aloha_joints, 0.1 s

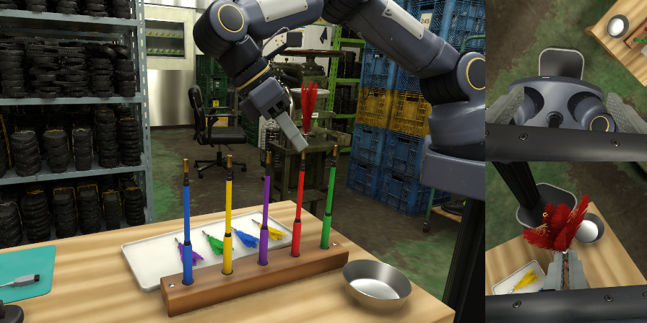R joints 43 46 19 54 -9 104 35, 448 -439 257, -30 54 -79, 86 50 1, 5. L joints -64 23 -12 64 -8 109 50, 308 -32 577, 0 0 -100, 0 -100 0, 110. Torso joints 593. Camera 985 -269 384, -85 -44 -29, -47 88 3
[-1.112, 0.399, -0.209, 1.117, -0.139, 1.909, 0.879, 1.00, 0.746, 0.809, 0.323, 0.938, -0.165, 1.809, 0.615, 0.05, 0.593]

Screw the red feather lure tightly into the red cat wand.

[-1.111, 0.398, -0.209, 1.118, -0.140, 1.908, 0.878, 1.00, 0.861, 0.695, 0.331, 1.126, 0.000, 1.587, 0.872, 0.00, 0.593]
